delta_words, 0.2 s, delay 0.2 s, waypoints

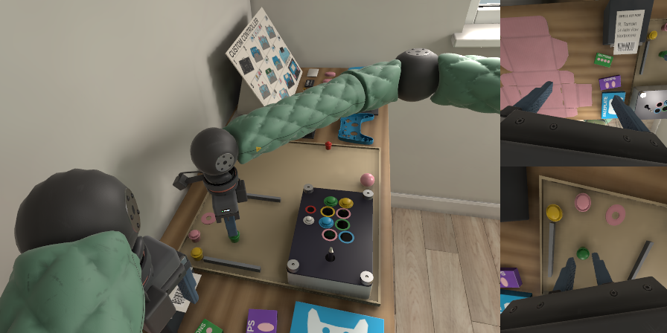R -109 587 494, 0 100 0, -14 0 99, 32. L -158 404 177, 0 100 0, 53 0 85, 110. Base. Camera 1447, -7 65 76, 99 11 0

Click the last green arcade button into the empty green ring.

R right 2 down 12 near 2 L right 0 B500500500
